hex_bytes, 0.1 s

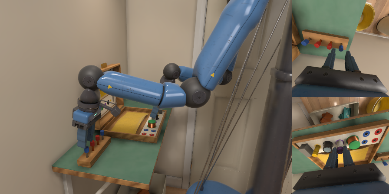R 40 363 835, -33 94 8, -24 0 -97, 20. L -203 341 558, -19 98 5, -24 0 -97, 32. Base. Camera 430, 0 31 95, 100 -1 0

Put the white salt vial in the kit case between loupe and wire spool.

800800800800800800A02800800800800800800A7A800800800
